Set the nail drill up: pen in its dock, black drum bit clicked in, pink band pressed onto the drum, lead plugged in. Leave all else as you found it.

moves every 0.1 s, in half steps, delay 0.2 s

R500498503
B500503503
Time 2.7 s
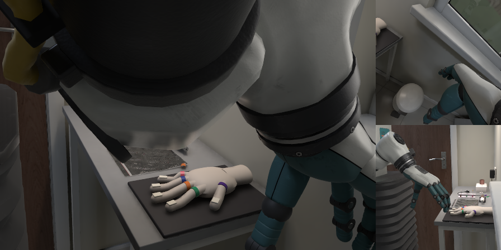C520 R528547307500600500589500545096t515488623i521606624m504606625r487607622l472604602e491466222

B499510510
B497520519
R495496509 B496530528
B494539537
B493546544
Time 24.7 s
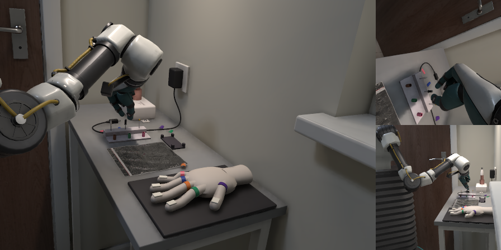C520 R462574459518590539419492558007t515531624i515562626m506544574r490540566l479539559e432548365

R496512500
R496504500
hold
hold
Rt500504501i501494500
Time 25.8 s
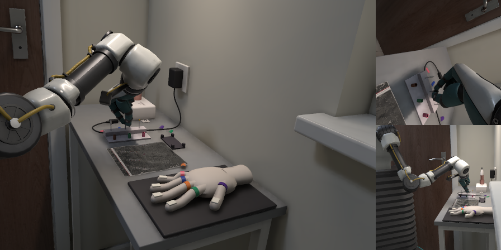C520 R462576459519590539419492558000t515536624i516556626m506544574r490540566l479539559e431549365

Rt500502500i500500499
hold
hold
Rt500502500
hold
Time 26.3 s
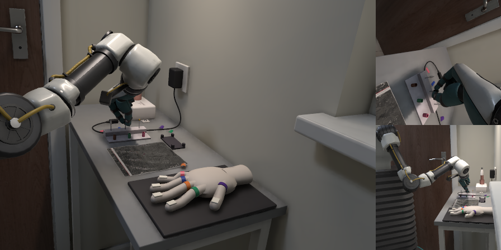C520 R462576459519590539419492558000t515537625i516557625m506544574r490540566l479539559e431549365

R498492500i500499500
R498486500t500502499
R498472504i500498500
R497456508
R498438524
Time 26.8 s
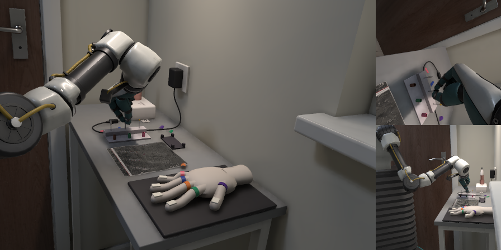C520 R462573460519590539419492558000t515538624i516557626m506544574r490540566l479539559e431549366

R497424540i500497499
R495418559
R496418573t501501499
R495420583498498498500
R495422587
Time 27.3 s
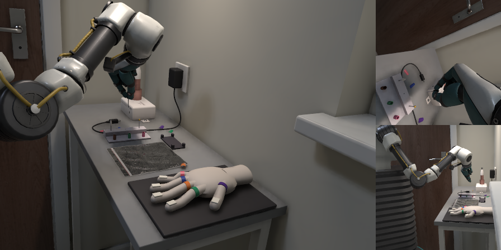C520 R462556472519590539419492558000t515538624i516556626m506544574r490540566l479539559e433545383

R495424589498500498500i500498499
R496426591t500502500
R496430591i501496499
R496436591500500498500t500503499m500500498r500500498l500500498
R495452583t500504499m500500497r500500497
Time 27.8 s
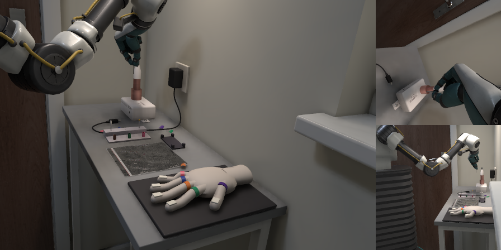C520 R462537495520591537419494558000t515537624i516555625m506544574r490540566l479539559e429530412

R494468573500500498500i500496499m500500497r500500497l501500497
R496488550m500500497r500501498l501501498
R497502532m500500497r500501498
R497508514t501503499i501497499l500501499
R498504504t501502499
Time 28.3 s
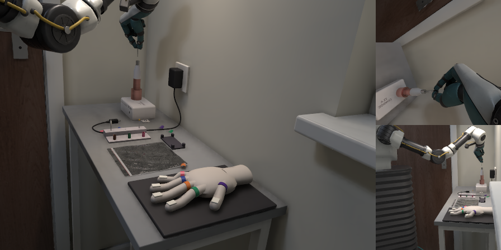C520 R461532512520591536418495558000t515537624i516555626m507544569r490541562l479540556e427515425

R498502500i500498499m500500501
R498500498t500503499r500500501l500499501
Rt500504499i500497499
hold
Rt501504499m500500499r500500499l500500499
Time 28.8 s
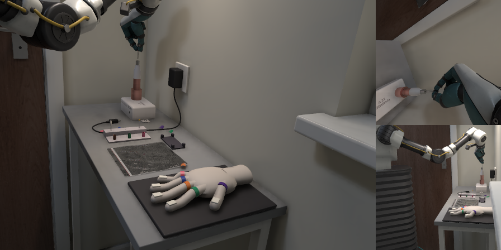C520 R461533513520591537419495558000t515537624i516555625m507544569r490541562l478539556e427515425

Rt501506498i501494498m500500498r500500498l500501498
R496498500502500502500t501507498i501493498m500500497r500500497l501501498
R496502500m500500497l501501498
R498508498502500504500r500501498l500501498
R498512498m500500498
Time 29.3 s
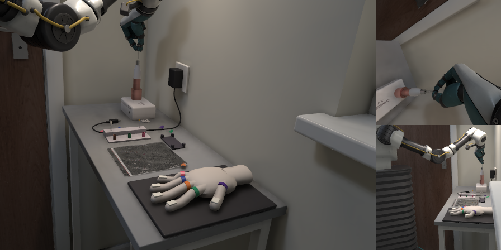C520 R461533513520591538419494558000t515538624i516554625m507544567r490541559l479540554e427516425

R498516500t501506498i501495498
R496516500t500503499i500497499m500500501
R496516498r500500501l501499501
R496510498t501504499m500500502
R498504498r500500502l501499502
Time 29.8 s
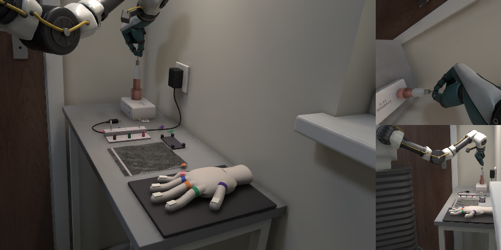C520 R461538513518591538419492558000t515538624i516555626m507544566r490542558l478541553e427518424

R498500500
R498494500
R496490500i501495498
R496488498t501505499r499500499l500500499
hold
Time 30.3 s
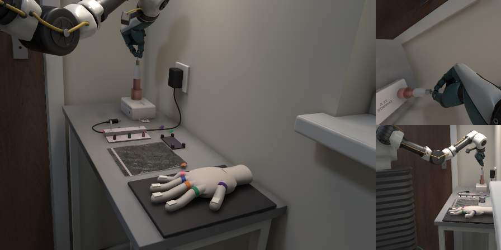C520 R461538513518591538419492558000t515538624i516555625m507544567r490542560l479540555e427517424

R498490498t500504499i500497499
hold
Rt501504499m500500501r500500501l500500501
hold
hold
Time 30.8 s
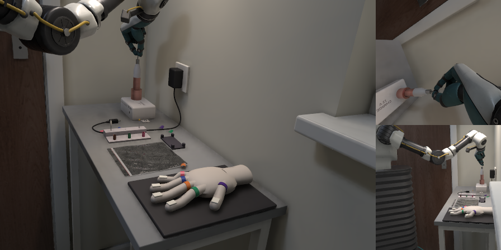C520 R461537513518591538419492558000t515538624i516555625m507544567r490541560l478540554e427517424

hold
hold
R496498498
hold
R496500500
R498500500t500503499
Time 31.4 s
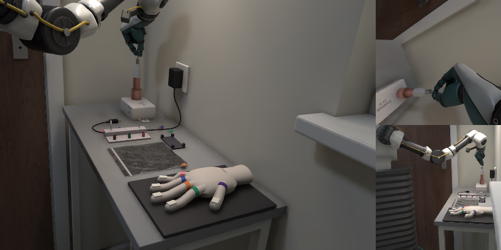C520 R461537513518591538419492558000t516538624i516555625m507544568r490541560l478540555e427517424

Rt500501500i500499500
Rt500499500i500501500
Rt500497500i500503500
Rt500495500i499505500
hold
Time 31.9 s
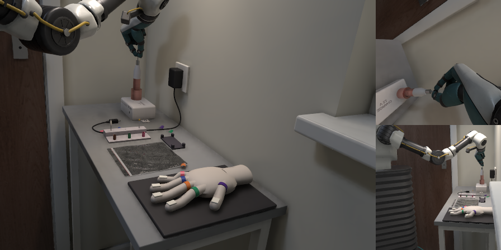C520 R461537513518591538419492558000t516537624i516556626m507544568r490541560l478540555e427517424

Rm500500502r500500502l500500502
Ri500502500r500498503
Rt500499500m500500502r500498503
Rm500500502r500499503l501500502
R496496498m500500502
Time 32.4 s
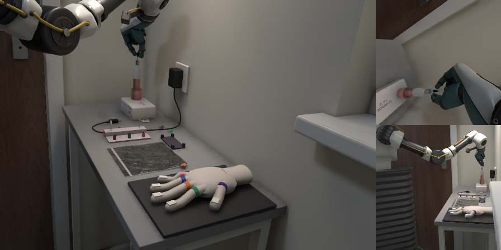C520 R461537513518591538419492558005t515533624i515561626m507544570r490540563l478540557e427517424

R496490498m499500502
R498484494m499500502r500501501l500500501
R500476482500498500500
R507474461500496500500l500499501
R515484437500494500500m500499501
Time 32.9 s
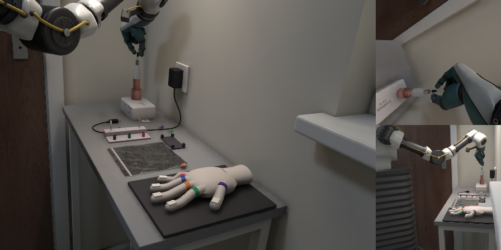C520 R462535511518591538418492557006t515532624i516562626m506544573r490540566l478540559e428518424

R519502416500492500500
R522522402500492500500
R522536400500494500500
R522546402500494500500
R520552406500492500500
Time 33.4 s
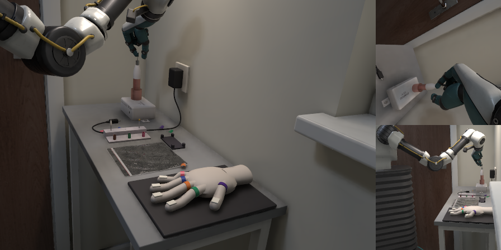C520 R467538490516590540415492553006t515532624i516562626m506543574r490541566l478539560e435529407

R520558408500492500500
R519562412500494500500
R519568418500494500500
R516572424500492500500
R513570437
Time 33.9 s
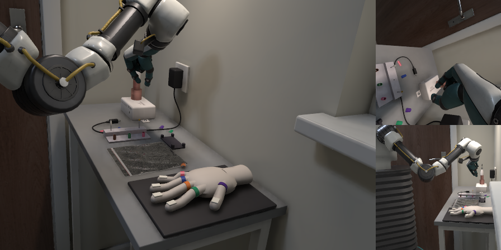C520 R473554467514590541412492547006t515532624i516562626m506543574r490541566l478539560e443538380

R510564453500494500500
R506546471
R501528486
R498510494498498500500
R498500498
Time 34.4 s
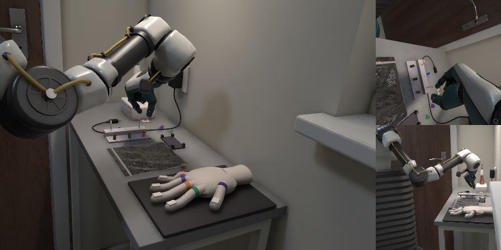C520 R475569456512590542410492544006t515532624i516562626m506543574r490541566l478539560e444540368

R498496500
hold
hold
R498502500
R498510500
R496522500
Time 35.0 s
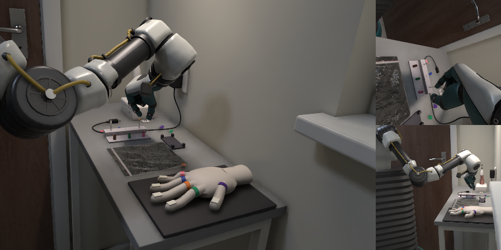C520 R475570456512590541410492543006t515532624i516562626m506543574r490541566l478539560e444540369

R496530500502500498500
R498534500
R498534498
R498530498
R498524498
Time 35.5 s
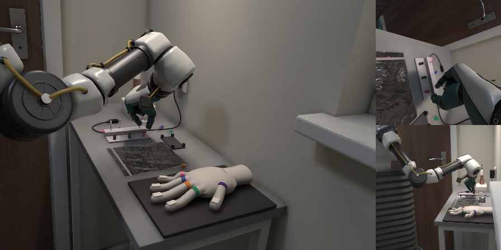C520 R475579456512590542410492543006t515532624i516562626m506543574r490541566l478539560e441542369

R498514500
R498506500
hold
hold
Rt499505500i500495500
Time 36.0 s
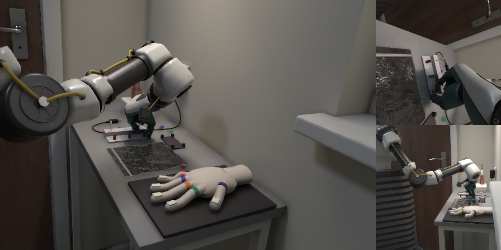C520 R475582457512590542410493543006t515532624i516562626m506543574r490541566l478539560e440543370

Rt500504499i500495499m500500499r500500499
Rt500505499i501494499m500500497r500500497l501501498
Rt501505499i501496499
Rm500500497r500500497l501500497
Rm500500497r500501497l500500498
Rt500505499i500497499l500500498
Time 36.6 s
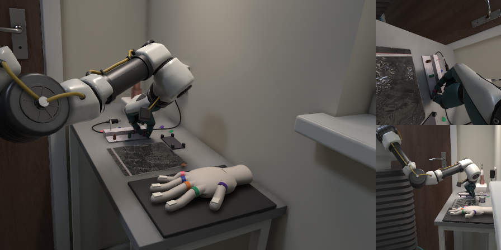C520 R475582456512590542410493543000t515535624i516556625m506543572r490541563l479540558e440543370

hold
Rm500500499
hold
hold
R498494498
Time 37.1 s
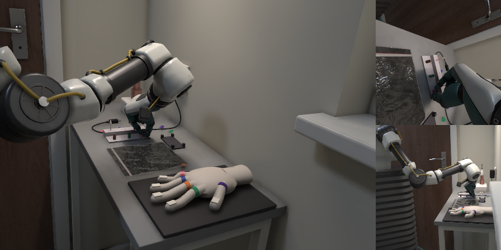C520 R475582457512590542410493543000t515536624i516556625m506544569r490541561l479540555e440543370

R498486498
R498472502500502500500
R497456508
R494436521498504498500
R489420533498506498500
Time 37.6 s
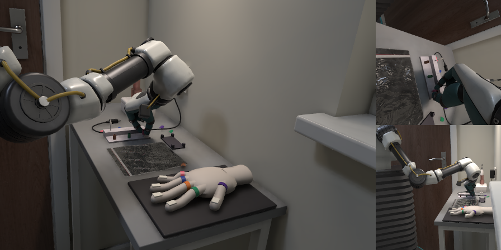C520 R475579457513590542410492543000t515537624i516556625m506544569r490541561l479540555e441542370

R484410548496510496500
R481408560494514497500
R478408570494514497500
R476412574496514494500
R476416578496514494500
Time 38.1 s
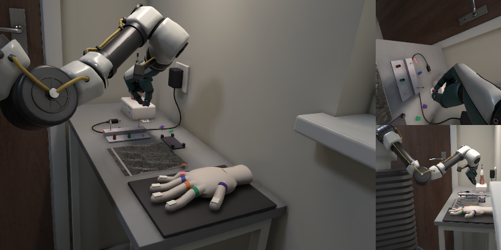C520 R472556470518591536415497552000t515537624i516556625m506544569r490541561l479540555e439539385

R477422580494514495500
R475424584494514495500
R473428587496516494500
R471436589496516494500
R472446591494516495500
